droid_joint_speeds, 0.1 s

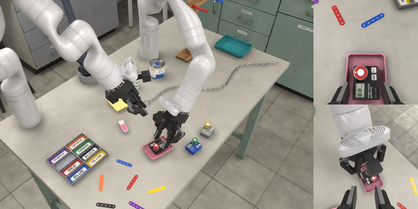R joints 8 18 -14 113 -29 28 61, 485 -80 220, 27 43 -86, 85 -53 0, 27. L joints 27 51 9 89 -54 47 -63, 528 -24 49, -7 -50 -86, -99 15 0, 46. Camera 1003 -485 886, -52 48 -71, 68 74 0

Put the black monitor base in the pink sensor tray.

[0.00, 0.00, 0.00, 0.00, 0.00, 0.00, 0.00, 0.69, -0.04, -0.27, 0.11, -0.01, 0.18, 0.28, -0.17, 0.46]
